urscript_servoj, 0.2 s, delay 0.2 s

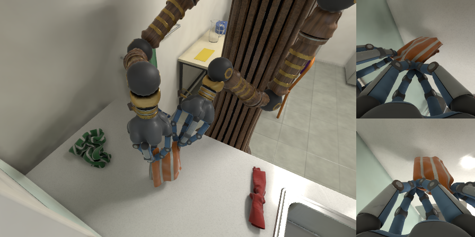R joints 20 54 -63 92 48 -103 -67, 741 -7 1163, 14 10 -99, -51 86 2, 3, tips 0 -9 179, 12 -1 180, -2 13 178, -9 2 180. L joints -22 5 -7 129 -15 -93 52, 632 27 1156, 68 -6 -73, -66 -51 -56, 3, tips 0 9 179, 12 1 178, -2 -14 177, -10 -3 178. Torso joints 577. Camera 936 250 1701, -53 -40 -75, -61 79 0
servoj([0.3491, 0.9473, -1.0975, 1.5986, 0.8400, -1.8027, -1.1735]) # right
rq_move(251) # right
set_thumb([0.000, -0.009, 0.179]) # right
set_index([0.012, -0.001, 0.180]) # right
set_middle([-0.002, 0.013, 0.178]) # right
set_ring([-0.009, 0.002, 0.180]) # right
servoj([-0.3880, 0.0812, -0.1179, 2.2467, -0.2678, -1.6204, 0.9081]) # left
rq_move(251) # left
set_thumb([0.000, 0.009, 0.179]) # left
set_index([0.012, 0.001, 0.178]) # left
set_middle([-0.002, -0.014, 0.177]) # left
set_ring([-0.010, -0.003, 0.178]) # left
set_torso([0.577])

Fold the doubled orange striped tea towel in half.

servoj([0.4593, 0.8939, -1.0683, 1.7097, 0.8434, -1.8343, -1.0530]) # right
rq_move(255) # right
set_thumb([0.000, 0.007, 0.169]) # right
set_index([-0.013, 0.000, 0.164]) # right
set_middle([0.000, -0.008, 0.165]) # right
set_ring([0.017, 0.000, 0.163]) # right
servoj([-0.3896, 0.1135, -0.1312, 2.2543, -0.2141, -1.6557, 0.7575]) # left
rq_move(255) # left
set_thumb([0.000, -0.007, 0.169]) # left
set_index([-0.008, 0.000, 0.165]) # left
set_middle([0.001, 0.006, 0.165]) # left
set_ring([0.012, 0.000, 0.164]) # left
